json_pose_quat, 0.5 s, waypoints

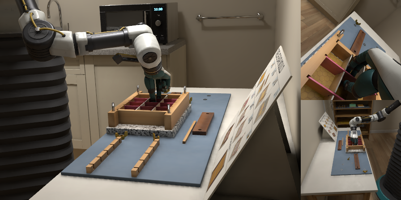R 420 -391 64, 6 5 -100, 44 90 7, 12, tips 15 33 124, 24 60 125, 6 61 125, -10 42 59, -22 40 53. Base. Camera 103 -1627 387, 23 94 -24, 97 -25 -4
{"arm": {"position": [0.420, -0.391, 0.064], "rotation": [0.025, 0.227, 0.973, 0.030], "gripper": 0.012, "thumb": [0.015, 0.033, 0.124], "index": [0.024, 0.060, 0.125], "middle": [0.006, 0.061, 0.125], "ring": [-0.010, 0.042, 0.059], "little": [-0.022, 0.040, 0.053]}, "base": [0.000, 0.000, 0.000]}

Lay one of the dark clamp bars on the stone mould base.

{"arm": {"position": [0.428, -0.399, 0.099], "rotation": [0.025, 0.290, 0.956, 0.024], "gripper": 0.056, "thumb": [0.015, 0.011, 0.124], "index": [0.024, 0.082, 0.125], "middle": [0.006, 0.083, 0.125], "ring": [-0.010, 0.041, 0.065], "little": [-0.021, 0.039, 0.059]}}
